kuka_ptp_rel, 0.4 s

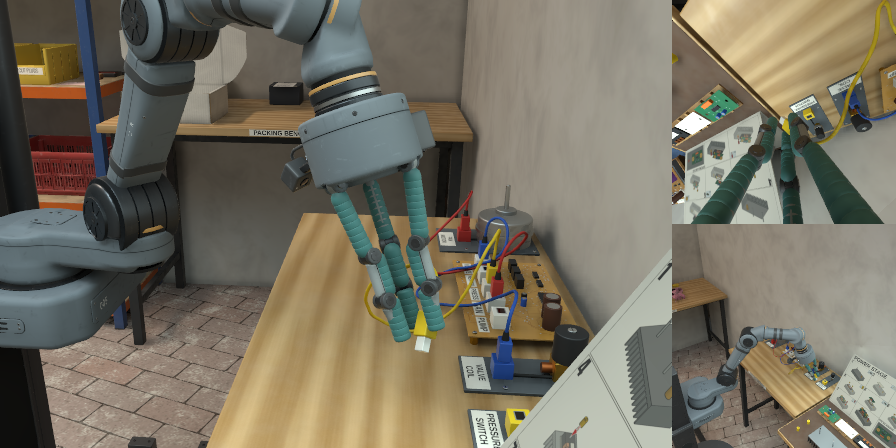R joints 8 31 20 73 -19 75 -69, 598 -319 126, 32 -23 -92, -10 96 -27, 21. Torso joints 594. Base. Camera 567 -848 406, -7 94 -34, 100 8 1

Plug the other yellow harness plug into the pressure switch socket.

PTP_REL {A1 1.50, A2 0.21, A3 5.57, A4 -5.11, A5 9.45, A6 -0.04, A7 9.18}
GRIP(12.1)
